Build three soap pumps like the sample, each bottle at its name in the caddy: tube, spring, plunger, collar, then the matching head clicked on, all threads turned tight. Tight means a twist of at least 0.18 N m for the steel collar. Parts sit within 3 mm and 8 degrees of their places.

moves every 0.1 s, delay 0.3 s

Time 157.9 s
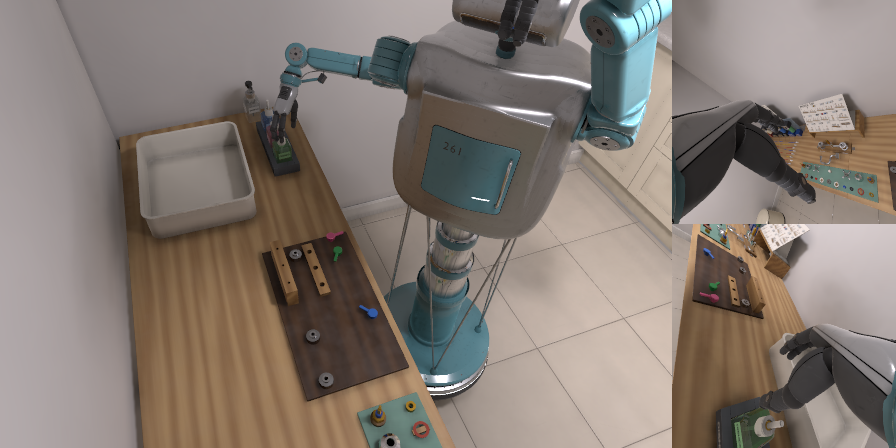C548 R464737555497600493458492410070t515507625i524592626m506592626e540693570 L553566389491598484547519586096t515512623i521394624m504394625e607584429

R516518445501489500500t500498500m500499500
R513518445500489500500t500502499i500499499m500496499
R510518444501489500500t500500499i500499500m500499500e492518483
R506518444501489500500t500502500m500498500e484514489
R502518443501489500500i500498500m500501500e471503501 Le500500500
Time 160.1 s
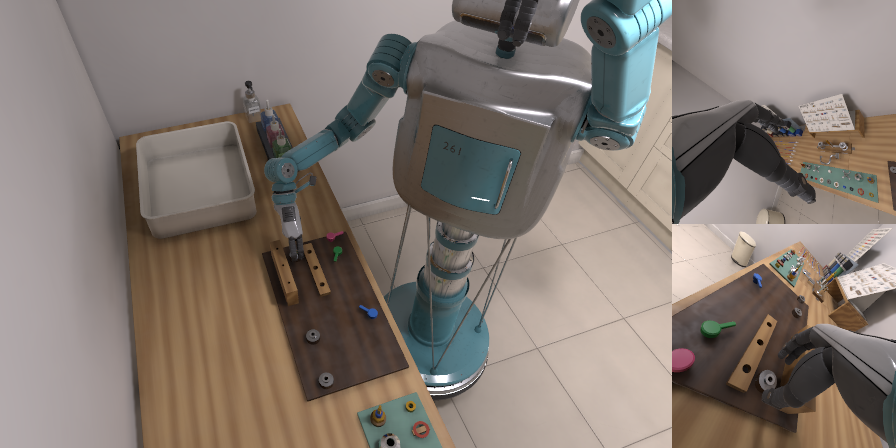C548 R472768468500600500516500401054t515513625i524581625m506582625e515715541 L553566389491598484547519586096t515512623i521394624m504394625e607584429

R500516500t500504500i500495500m500495500
R500511500t500504500i500495500m500495500
R500507500t500504500i500495500m500495500
Rt499504500i500495500m500495500
R500501500t499505500i500495500m500495500
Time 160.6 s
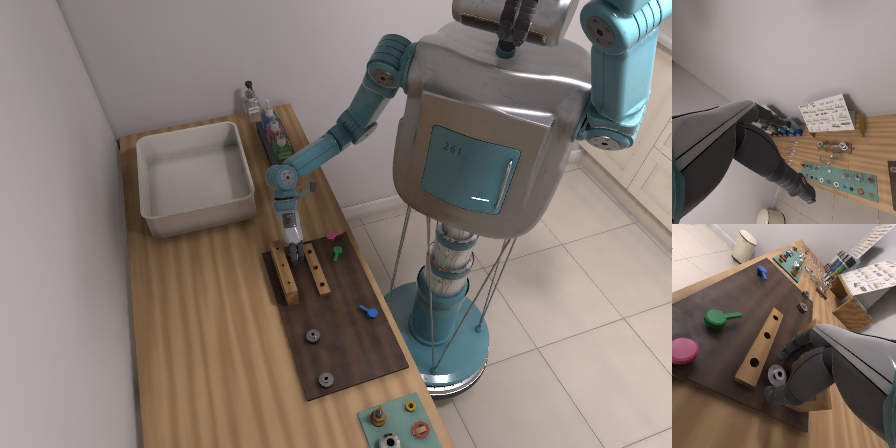C548 R472775468500600500516500401043t516517625i524575625m506576625e516716539 L553566389491598484547519586096t515512623i521394624m504394625e607584429

Rt500505500i500495500m500495500
Rt500505500i500495500m500495500
Rt500502500i501500500m500499500
Rt500507498i500498499m500498498
Rt501513497i499496499m500495498
